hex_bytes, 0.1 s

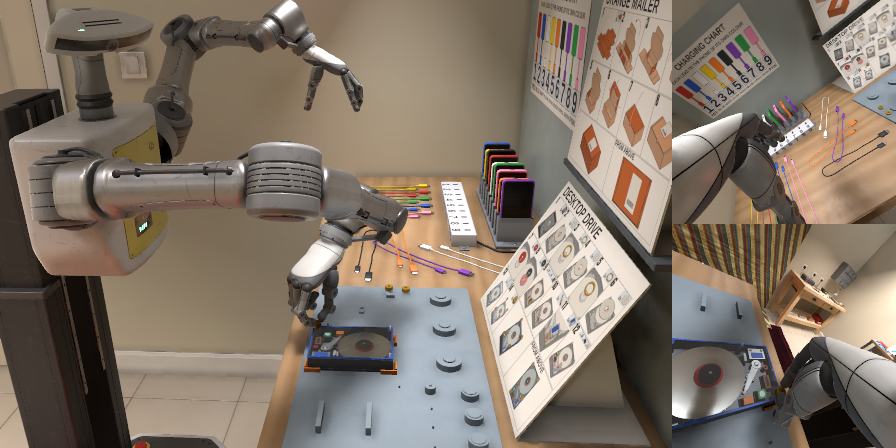R -51 612 1017, -3 100 -3, -72 -4 -69, 1, tips 18 39 123, 19 64 125, 7 47 80, -11 44 71. L -18 326 1559, 0 100 0, -100 0 9, 104, tips 9 10 133, 25 -112 135, 6 -113 135, -11 -113 131. Base. Camera 662, -1 38 92, 100 2 0

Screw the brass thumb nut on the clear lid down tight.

7FB7FD7FF7FF7F59ABFF88008008008008008008017FC7E68007FE7EE800800800800800800000800800800800800800800800800800800800800800800
